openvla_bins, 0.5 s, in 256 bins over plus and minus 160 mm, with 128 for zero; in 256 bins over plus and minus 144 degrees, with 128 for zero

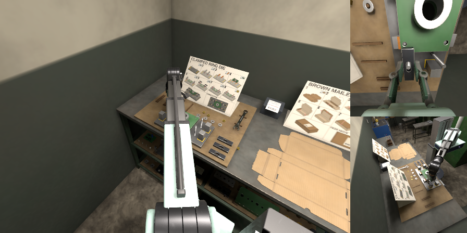R -10 -67 1052, 0 72 69, -57 57 -59, 25. Base. Camera 792, 0 -72 -70

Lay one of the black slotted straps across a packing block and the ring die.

128 128 129 128 128 128 102 128 128 128
